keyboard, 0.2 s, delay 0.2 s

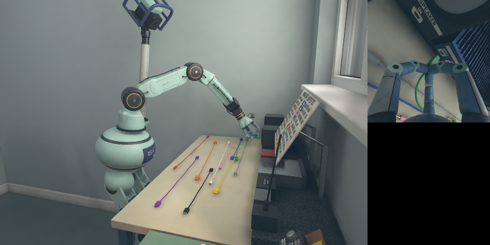R 442 436 1524, 55 80 -22, -1 -26 -97, 1, tips 0 -9 133, 5 3 131, -8 5 134. Base. Camera 487, -1 21 98, 100 3 0

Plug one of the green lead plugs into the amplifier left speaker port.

> d3 s1 l1 x1
